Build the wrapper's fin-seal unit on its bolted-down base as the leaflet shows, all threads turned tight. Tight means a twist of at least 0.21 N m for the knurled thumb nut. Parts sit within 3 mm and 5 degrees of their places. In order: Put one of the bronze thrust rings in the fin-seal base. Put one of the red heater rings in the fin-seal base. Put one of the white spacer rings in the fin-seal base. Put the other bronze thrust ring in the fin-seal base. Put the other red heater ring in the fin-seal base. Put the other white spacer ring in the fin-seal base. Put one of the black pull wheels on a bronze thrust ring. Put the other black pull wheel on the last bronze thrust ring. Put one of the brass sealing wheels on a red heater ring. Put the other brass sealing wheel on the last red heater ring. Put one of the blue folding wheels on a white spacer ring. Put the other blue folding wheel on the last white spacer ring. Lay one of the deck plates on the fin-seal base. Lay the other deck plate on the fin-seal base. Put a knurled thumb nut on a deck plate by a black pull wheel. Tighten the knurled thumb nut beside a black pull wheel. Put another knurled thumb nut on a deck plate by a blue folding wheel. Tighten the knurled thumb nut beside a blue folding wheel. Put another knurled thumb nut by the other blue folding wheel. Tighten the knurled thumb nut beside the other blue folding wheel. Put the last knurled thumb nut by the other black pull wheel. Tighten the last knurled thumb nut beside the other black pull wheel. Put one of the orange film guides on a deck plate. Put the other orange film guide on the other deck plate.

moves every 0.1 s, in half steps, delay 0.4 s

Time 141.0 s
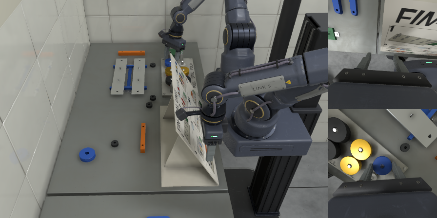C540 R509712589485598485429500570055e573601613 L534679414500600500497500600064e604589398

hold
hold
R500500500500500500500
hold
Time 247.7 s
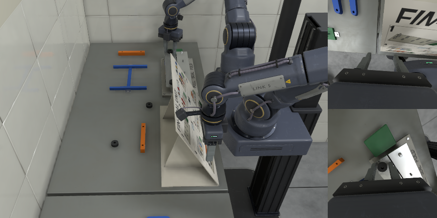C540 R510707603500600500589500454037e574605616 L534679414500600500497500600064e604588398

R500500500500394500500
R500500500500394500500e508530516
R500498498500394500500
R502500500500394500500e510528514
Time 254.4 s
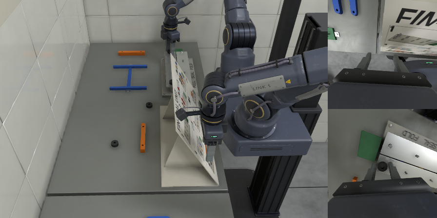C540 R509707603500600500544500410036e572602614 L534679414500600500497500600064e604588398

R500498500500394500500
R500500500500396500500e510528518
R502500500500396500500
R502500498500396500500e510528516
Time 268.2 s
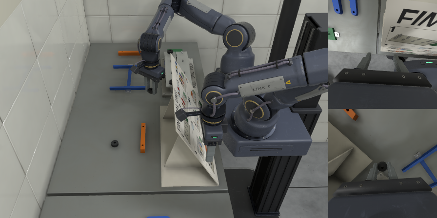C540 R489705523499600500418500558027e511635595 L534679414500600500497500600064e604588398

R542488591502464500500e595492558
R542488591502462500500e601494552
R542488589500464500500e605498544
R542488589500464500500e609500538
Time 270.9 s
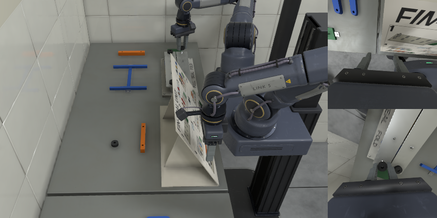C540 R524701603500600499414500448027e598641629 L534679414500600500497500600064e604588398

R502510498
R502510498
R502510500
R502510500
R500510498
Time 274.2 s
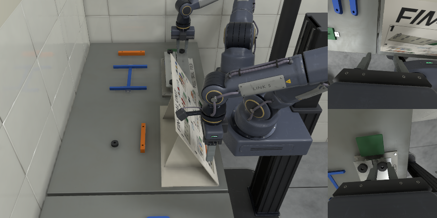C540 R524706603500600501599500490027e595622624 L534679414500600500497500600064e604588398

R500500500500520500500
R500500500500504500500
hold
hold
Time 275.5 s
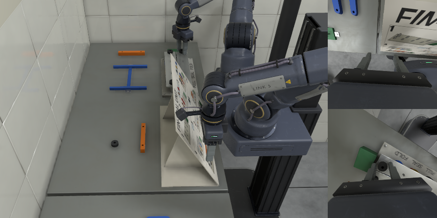C540 R524706603500600500557500418036e593615621 L534679414500600500497500600064e604588398

R500498498500394500500
R502498498500396500500e508530510
R502498500500396500500
R502500500500396500500e506528508
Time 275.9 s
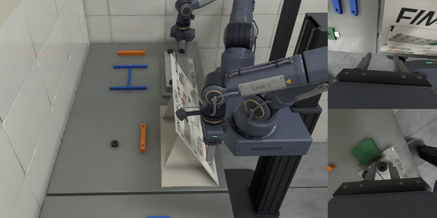C540 R524706603500600501594500465036e594619623 L534679414500600500497500600064e604588398

R500500500500394500500
R500500498500394500500e504526508
R500498500500396500500
R500500500500394500500e502524506
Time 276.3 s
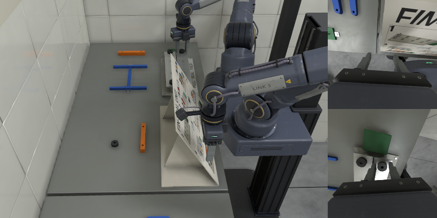C540 R524706603500600500595500532036e596625625 L534679414500600500497500600064e604588398

R502500500500396500500
R500500498500396500500e502522506
R500498498502394500500e500524506
R500500500502394500500
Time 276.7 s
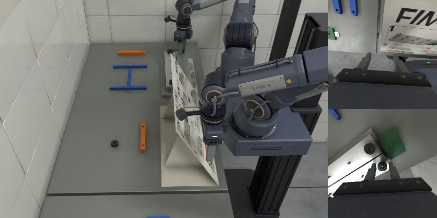C540 R524706603499600500534500594036e597630626 L534679414500600500497500600064e604588399

R502500500500396500500e498518502
R502498498500396500500
R500498498500396500500e500518504
R502498500500394500500
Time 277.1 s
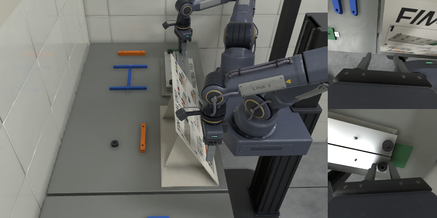C540 R524706603499600500467500594036e598635628 L534679414500600500497500600064e604588398

R500500500500396500500e500520504
R502500500500396500500
R500500500500396500500e498514502
R500498498500396500500
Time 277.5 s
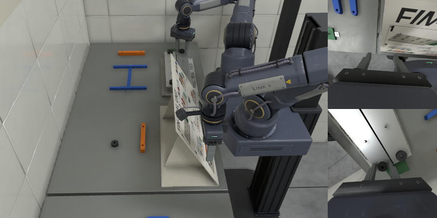C540 R524706603500600499406500534036e598639628 L534679414500600500497500600064e604588398

R500498498500396500500e502516504
R500498500500396502500
R500500500500394500500e498514502
R502500500500402500500
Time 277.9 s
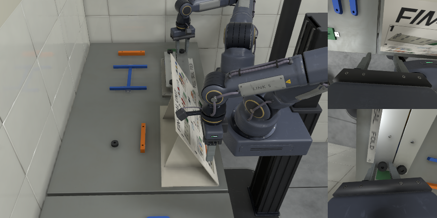C540 R524706603500600499409500458036e598642629 L534679414500600500497500600064e604588398

R502500498500440500500
R502500498500478500500
R500498500
R500498500
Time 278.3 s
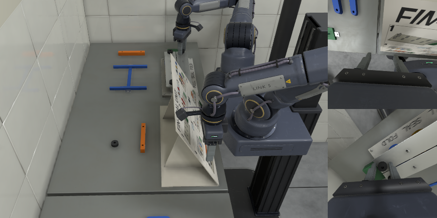C540 R524706603501600500465500406036e597645629 L534679414500600500497500600064e604588398

R500498500500500502464e504508500
hold
hold
hold
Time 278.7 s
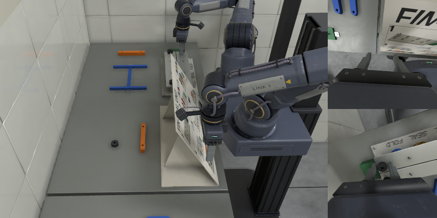C540 R524706603501600500483500402036e597645629 L534679414500600500497500600064e604588398

hold
hold
R502500500500508498500
R502500500500544498500
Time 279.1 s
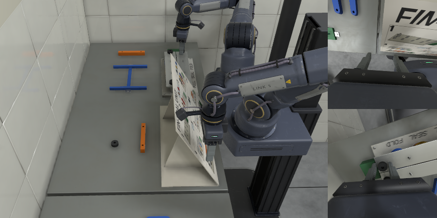C540 R524706603500600500483500402028e598646629 L534679414500600500497500600064e604588398

R500500500500584500500e502494500
R500500500502602500500
R500500500500608500500e500488498
R500500500500606500500
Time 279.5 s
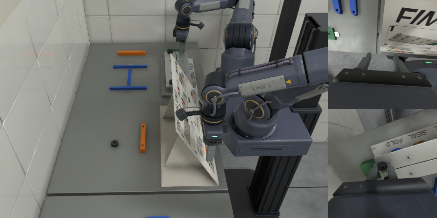C540 R524706603500600500476500403027e598646629 L534679414500600500497500600064e604588398

R502500500500606500500e502490498
R502500500500608500500
R502500500500604498500e498486498
R502500500500604498500
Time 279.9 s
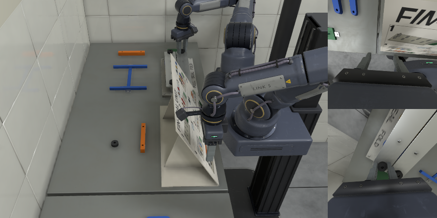C540 R524706603500600499416500445027e598644629 L534679414500600500497500600064e604588398

R500500500500606500500e500486498
R502500500500604500500
R502500500500606498500e496484498
R502500500500606498500
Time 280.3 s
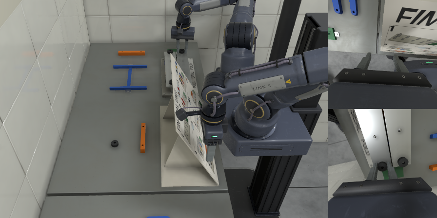C540 R524706603500600499402500521027e598640628 L534679414500600500497500600064e604588398

R502500500500606500500e498484496
R502500500500606500500
R502500500500604500500e498484496
R502500500500606500500
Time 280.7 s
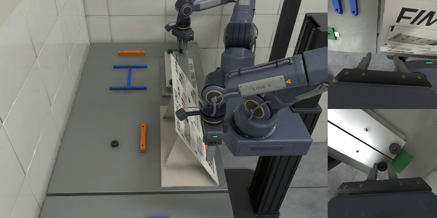C540 R524706603500600500446500584027e598637628 L534679414500600500497500600064e604588398

R502500500500608500500e496478494
R502500500500608500500e494480494
R502500500500606500500
R502500500500604500500e494478494
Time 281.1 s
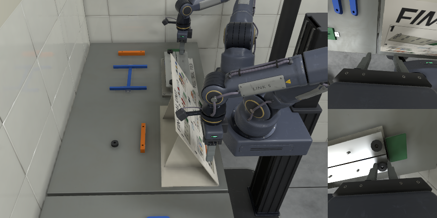C540 R524706603499600500512500599027e597633627 L534679414500600500497500600064e604588398

R502500500500606500500
R502500500500608500500e494478492
R502500500500606500500
R502500500500606500500e494476492
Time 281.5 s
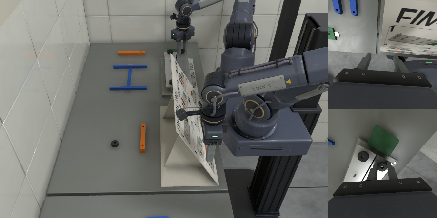C540 R524706603500600500585500553027e596628626 L534679414500600500497500600064e604588398

R502500500500606500500
R500500500500606500500e492474490
R500500500500598500500
R500500500500564500500
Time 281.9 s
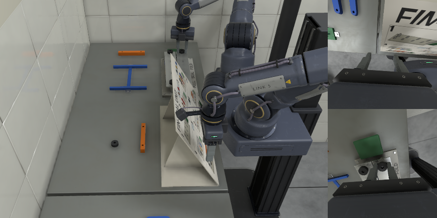C540 R524706603500600500599500486027e595622624 L534679414500600500497500600064e604588398

Re500498500
hold
hold
R502500500500500500510
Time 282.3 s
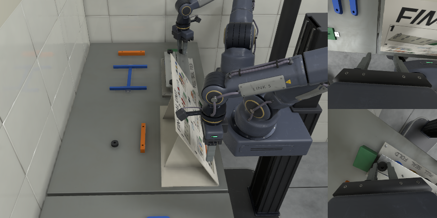C540 R524706603500600500556500417027e593617622 L534679414500600500497500600064e604588398

R502500500500500500509
hold
hold
R500500498500492500500
R500500498500456500500
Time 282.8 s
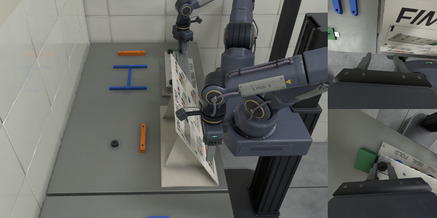C540 R524706603500600500553500415027e593616622 L534679414500600500497500600064e604588398

R500498500500418500500e508524510
R500498500500400500500
R500500500500396500500e508528512
R500500498500396500500
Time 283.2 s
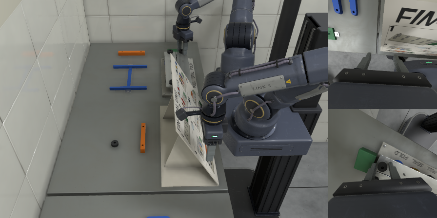C540 R524706603500600500553500415036e593616622 L534679414500600500497500600064e604588398

R502500498500394500500e508530510
R502498500500394500500
R502498500500394500500e506528508
R500498500500396500500
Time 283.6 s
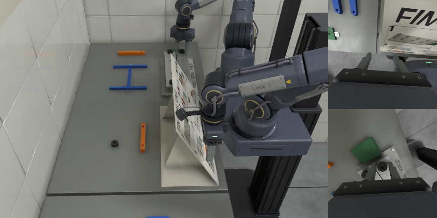C540 R524706603500600500595500469036e595621624 L534679414500600500497500600064e604588398

R500500498500396500500e506526508
R500500500500394500500
R500500500500394500500e502522506
R502500500500396500500
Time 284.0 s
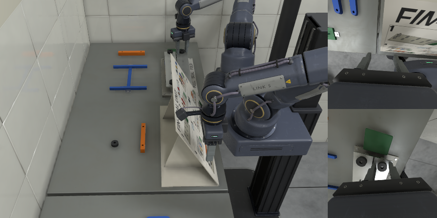C540 R524706603500600500589500546036e596627626 L534679414500600500497500600064e604588398

R502500498500394500500e500522504
R500498498502396500500
R500498498500396500500e500520504
R502498500500396500500
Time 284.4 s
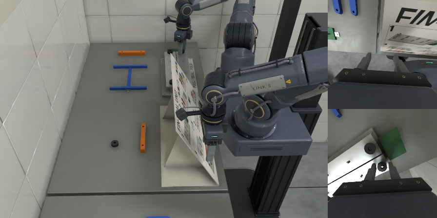C540 R524706603500600500531500595036e597632627 L534679414500600500497500600064e604588398

R500500500500396500500e500518504
R500500500500396500500
R500500500500396500500e500520504
R502498498500398500500
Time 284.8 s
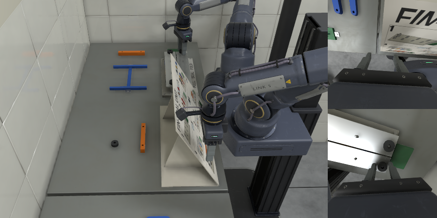C540 R524706603500600500454500589036e598636628 L534679414500600500497500600064e604588398

R502498498500396500500e498514502
R500500500500396502500
R500500500500394502500e502520502
R502498500500394500500
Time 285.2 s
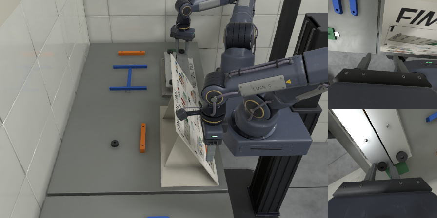C540 R524706603500600499405500530036e598640628 L534679414500600500497500600064e604588398

R500498498500394500500e496514502
R500500498500394500500
R502500500500404500500e502516502
R502500500500438500500
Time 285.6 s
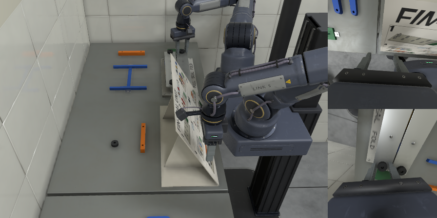C540 R524706603500600500411500454036e598643629 L534679414500600500497500600064e604588398

hold
hold
hold
R500498500500500500464
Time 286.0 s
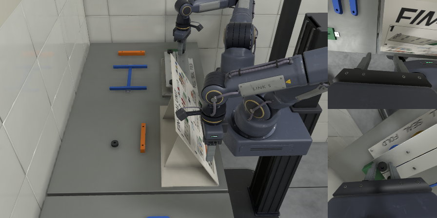C540 R524706603501600500460500408036e598646629 L534679414500600500497500600064e604588398

hold
hold
hold
hold
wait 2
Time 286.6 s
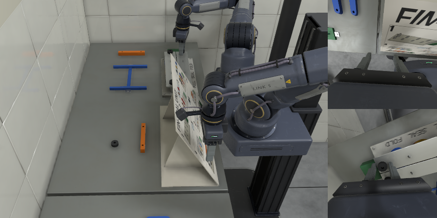C540 R524706603501600500477500403036e597646629 L534679414500600500497500600064e604588398

hold
R502500500500524500500
R502500500500566500500
R502500500502596500500e500488498
R502500500502604500500
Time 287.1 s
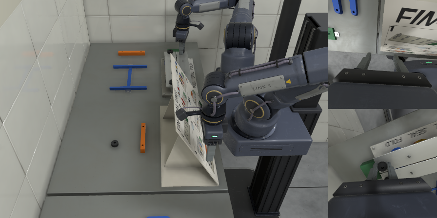C540 R524706603501600500477500403027e597646629 L534679414500600500497500600064e604588398

R502498498500604500500e500490498
R502500498500604500500
R502500498500606500500e498488498
R502500500500606500500
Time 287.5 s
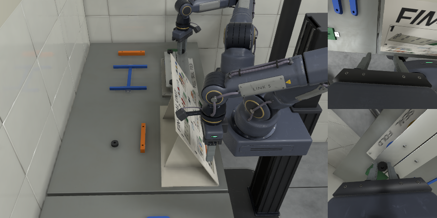C540 R524706603500600500432500427027e598645629 L534679414500600500497500600064e604588398

R502500500500606500500e500490498
R502498500500606500500
R500498500500608500500e500486498
R500498500500608500500
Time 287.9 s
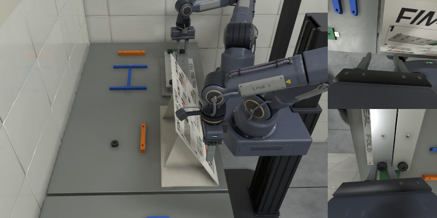C540 R524706603500600500401500487027e598642629 L534679414500600500497500600064e604588398

R500498500500606500500e496482496
R500498500500604500500
R500498500500606500500e496482496
R502500500500604500500
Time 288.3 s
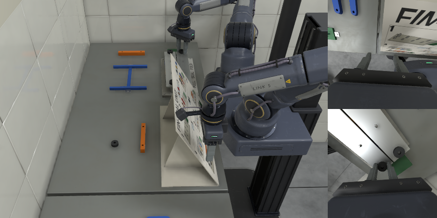C540 R524707603499600500428500569027e598639628 L534679414500600500497500600064e604588399

R502498500500608500500e498482496
R500498500500606500500
R500498500500608500500e496480496
R500498500500606500500
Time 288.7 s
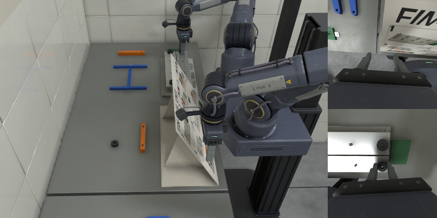C540 R524707603499600500499500600027e597635627 L534679414500600500497500600064e604588398

R500498500500606500500e496480494
R500498500500606500500
R502498500500608500500e498480494
R502498500500604500500
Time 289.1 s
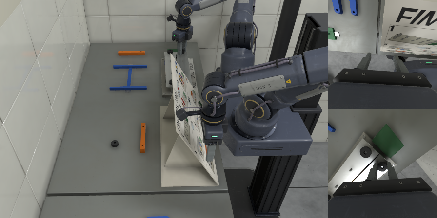C540 R524707603500600501570500571027e597630626 L534679414500600500497500600064e604588398

R502498500500606500500e494474492
R502498500500608500500
R500498500500606500500e494474490
R502498500500604500500
